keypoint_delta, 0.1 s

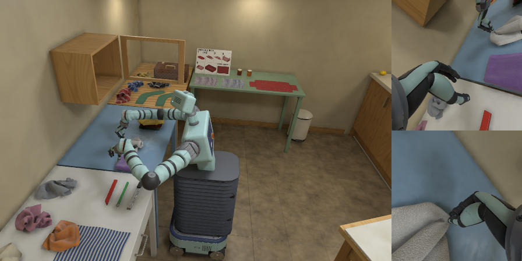R -489 1176 1705, 25 97 -3, -96 25 12, 0, tips 13 31 105, 18 44 106, 4 33 102. L -438 1065 1335, -14 98 10, 77 17 -61, 42, tips 13 -12 105, 18 -67 105, 4 -67 105. Base. Camera 1227, 3 54 84, 100 -5 0

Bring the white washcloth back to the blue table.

R496510501496501502495500501t502523490i498482492m500498499 L500500500504501497497499503t500500500i500500500m500499500 B500500500
